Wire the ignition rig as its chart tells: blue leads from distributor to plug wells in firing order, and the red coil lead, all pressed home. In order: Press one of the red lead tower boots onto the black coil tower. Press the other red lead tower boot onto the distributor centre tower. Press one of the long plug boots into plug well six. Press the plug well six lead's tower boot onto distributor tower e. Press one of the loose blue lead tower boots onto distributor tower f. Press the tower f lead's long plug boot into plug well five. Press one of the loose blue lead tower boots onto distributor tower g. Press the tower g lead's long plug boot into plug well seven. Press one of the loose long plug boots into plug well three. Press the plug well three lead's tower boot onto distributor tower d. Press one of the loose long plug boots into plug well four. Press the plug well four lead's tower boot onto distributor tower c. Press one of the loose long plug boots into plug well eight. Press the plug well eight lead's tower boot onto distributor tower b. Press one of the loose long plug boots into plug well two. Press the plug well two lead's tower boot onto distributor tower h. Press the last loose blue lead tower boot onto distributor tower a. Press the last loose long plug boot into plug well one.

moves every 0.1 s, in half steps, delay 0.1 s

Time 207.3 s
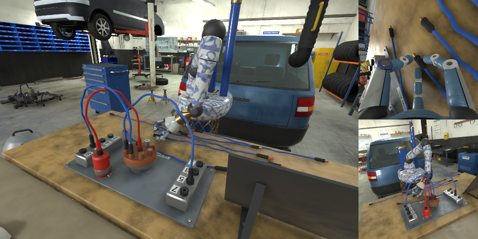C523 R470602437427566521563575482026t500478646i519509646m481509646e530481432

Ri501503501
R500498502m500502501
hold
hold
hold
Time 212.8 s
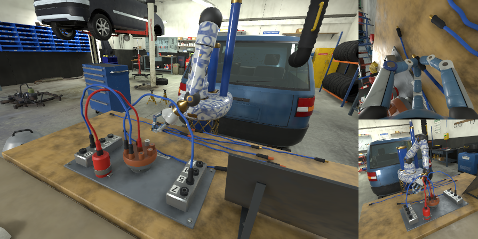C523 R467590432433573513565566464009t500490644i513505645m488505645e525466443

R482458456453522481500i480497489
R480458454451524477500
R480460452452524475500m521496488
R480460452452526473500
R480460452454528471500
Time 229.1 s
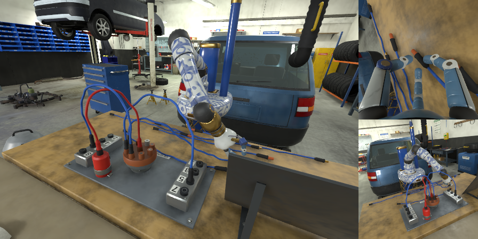C523 R559596384565576506424565493027t500478646i518510646m481511646e495490433

R503508505501500496500
R502510502501500496500
R502510500
R502510500
R500510500
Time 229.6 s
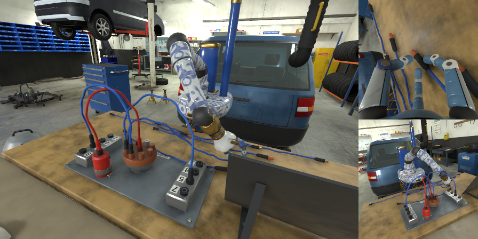C523 R560599385566574507426567494027t500478646i518510646m481511646e494493432

R500510500
R500510500
R502512500
R502512500
R500510500
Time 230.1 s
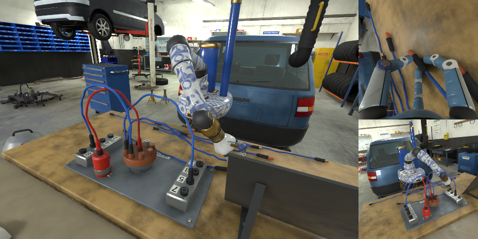C523 R560602385566574506426567494026t500478646i518509646m481510646e494495431

R500498500i501502501m500501501
Ri501504502m499503502
Ri502504502
hold
hold
hold
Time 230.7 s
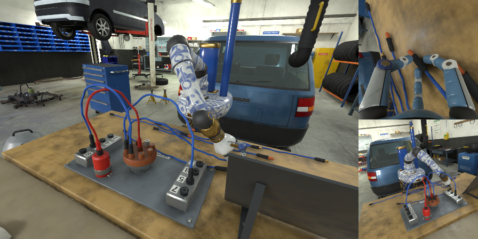C523 R560601385566574506426567494027t500478646i518510646m481510647e494495431

R502508502t500505500i496498500m505498500
R501514504t500511500i491495500m509495500
R502514502t500502499i496499499m504499499
Rt500504497i494500497m506499497
Rt500506496i493500496m507500496
Rt500510497i490499497m510499497
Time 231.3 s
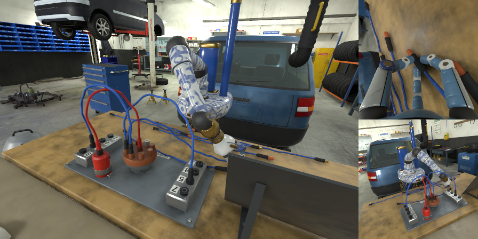C523 R560603385567574506426567493016t500482646i514504645m486504645e493496431

Rt500510497m510498497
Rt500510496i489498496m511497496
Rt500510496i488497495m512496495
Rt500511495i487496494m512496494
Rt500512494i486496493m513495493
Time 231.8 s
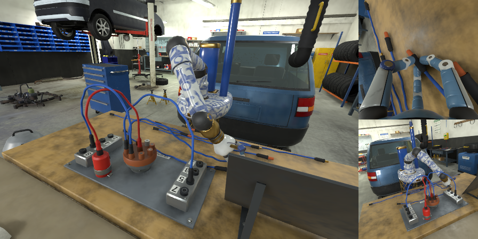C523 R560603385567574506426567493013t500483646i513504645m488504645e493496431

hold
Rt500513494i485494492m515494492
hold
R500504502
R500490502
R500474500
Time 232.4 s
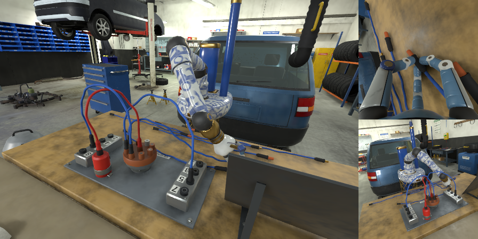C523 R560603385567574506426567494012t500484646i512504645m488505645e493495431

R500462500t500512494i485493491m515492491
R502464500
R500476500t500508496i484493491
hold
hold
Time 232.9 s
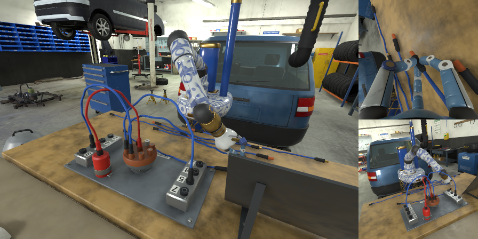C523 R560595385566575506426567494009t500488644i512505645m488505645e494490433

hold
R500492500498498500500
R500482502494496501500
R500464502487490502500m516492490
R500448502481484503500
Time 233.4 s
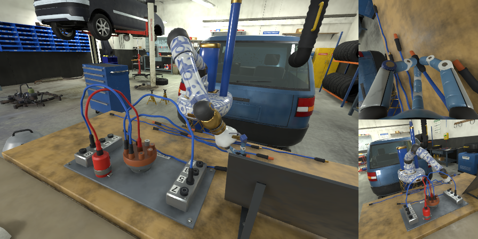C523 R560591385566575505426566488009t500488644i512505645m488505645e494487435

R500428502473478503500
R495416503465472504500
R485418503460466507500
R471430505458462509500t500507497i483494491
R450448507460460509500
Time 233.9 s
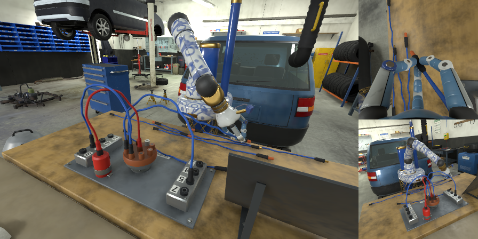C523 R556572386560580497431550449009t500488644i512505645m488505645e493471447

R431466510460460509500e459476549
R415484511459460511500e448486550
R403494511459460513500e446492549
R399498510461460513500m517493489e446498549
R399500510463460514500
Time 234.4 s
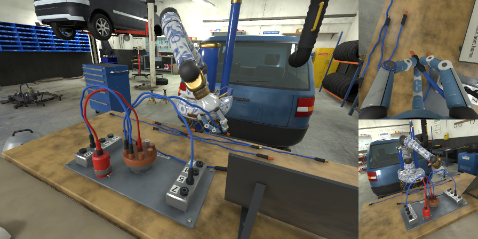C523 R534567389554583486453516413009t500488645i512505645m488505645e481467460

R405502499463460516500
R413500486462460518500
R423500466464460520500
R434500448466460520500i482494490m516494491
R446500429466458520500
